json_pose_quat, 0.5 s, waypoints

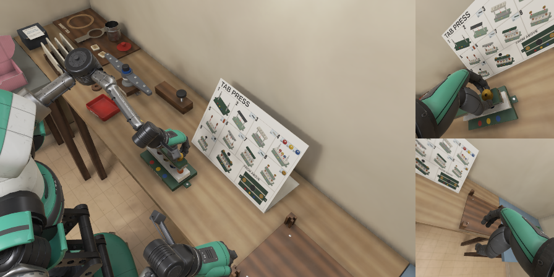R 439 -411 258, 1 0 -100, 100 -1 1, 50, tips 15 14 124, 24 79 126, 7 79 126, -10 40 66, -21 39 59. L 516 13 145, 1 0 -100, -90 -43 -1, 20, tips 15 -28 124, 23 -64 125, 6 -63 125, -10 -43 56, -22 -42 51. Base. Camera 313 -658 1064, 27 58 -77, 91 -42 0
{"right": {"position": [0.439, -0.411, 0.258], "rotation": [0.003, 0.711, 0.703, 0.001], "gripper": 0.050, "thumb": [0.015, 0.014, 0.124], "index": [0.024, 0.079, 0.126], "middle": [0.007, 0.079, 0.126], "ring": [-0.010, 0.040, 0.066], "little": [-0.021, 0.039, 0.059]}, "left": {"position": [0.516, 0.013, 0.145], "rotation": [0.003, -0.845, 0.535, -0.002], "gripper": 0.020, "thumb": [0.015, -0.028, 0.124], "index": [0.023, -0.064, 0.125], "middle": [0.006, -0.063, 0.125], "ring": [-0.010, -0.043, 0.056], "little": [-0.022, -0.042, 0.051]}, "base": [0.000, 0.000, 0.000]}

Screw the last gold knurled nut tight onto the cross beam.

{"right": {"position": [0.440, -0.411, 0.258]}, "left": {"position": [0.517, 0.012, 0.144], "rotation": [0.001, -0.498, 0.867, 0.003], "gripper": 0.006, "thumb": [0.017, -0.047, 0.118], "index": [0.022, -0.052, 0.121], "middle": [0.006, -0.057, 0.123], "little": [-0.021, -0.041, 0.051]}}
